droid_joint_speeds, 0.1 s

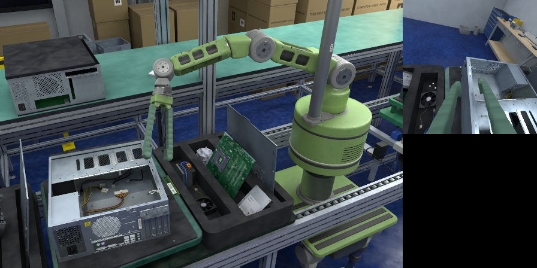R joints -82 63 42 46 65 63, -10 872 1078, -61 34 -72, 9 93 37, 56. Torso joints 23. Camera -1045 1199 1846, 76 -37 -53, -44 -90 0

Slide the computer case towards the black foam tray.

[0.00, -0.01, 0.03, 0.01, -0.02, -0.01, 0.60, 0.000]
